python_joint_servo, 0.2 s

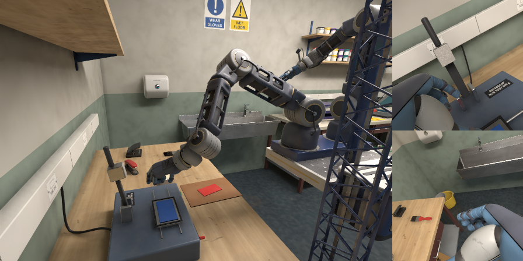R joints 4 -7 -8 124 58 55 -4, 568 -42 540, -12 87 -47, 89 -12 -44, 81, tips 13 -10 103, 18 89 104, 3 90 105, -11 90 102. L joints 80 58 -38 96 -66 -55 91, 159 747 219, 44 9 -89, 0 -99 -10, 38, tips 12 -5 105, 13 -74 106, 5 -36 62, -8 -34 56. Torso joints 739. Camera -428 813 565, 91 -30 -28, -31 -95 1
right.servo_j([0.063, -0.116, -0.145, 2.170, 1.011, 0.958, -0.073])
right.gripper.move(0.081)
right.move_thumb(0.013, -0.010, 0.103)
right.move_index(0.018, 0.089, 0.104)
right.move_middle(0.003, 0.090, 0.105)
right.move_ring(-0.011, 0.090, 0.102)
left.servo_j([1.393, 1.010, -0.657, 1.684, -1.151, -0.961, 1.580])
left.gripper.move(0.038)
left.move_thumb(0.012, -0.005, 0.105)
left.move_index(0.013, -0.074, 0.106)
left.move_middle(0.005, -0.036, 0.062)
left.move_ring(-0.008, -0.034, 0.056)
torso.move(0.739)

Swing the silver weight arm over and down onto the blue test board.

right.servo_j([0.063, -0.116, -0.145, 2.171, 1.012, 0.958, -0.074])
left.servo_j([1.381, 0.931, -0.675, 1.681, -1.166, -0.971, 1.598])
left.move_thumb(0.013, -0.005, 0.105)
left.move_index(0.013, -0.075, 0.105)
left.move_middle(0.005, -0.037, 0.062)
left.move_ring(-0.008, -0.034, 0.055)
